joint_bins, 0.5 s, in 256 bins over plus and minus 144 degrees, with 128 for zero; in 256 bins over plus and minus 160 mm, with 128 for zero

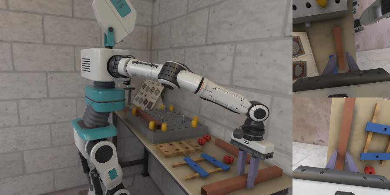R joints 75 86 -105 46 -69 69 -34, 279 -758 15, 0 0 -100, 17 98 0, 30. L joints 102 69 -117 130 83 -75 -39, 333 282 69, 0 0 -100, -99 17 0, 40. Torso joints 387. Base. Camera -353 -1058 424, 54 82 -19, 84 -54 3

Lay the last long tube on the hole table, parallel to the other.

132 130 131 131 122 132 130 0 128 128 128 128 128 128 128 79 128 128 128 128
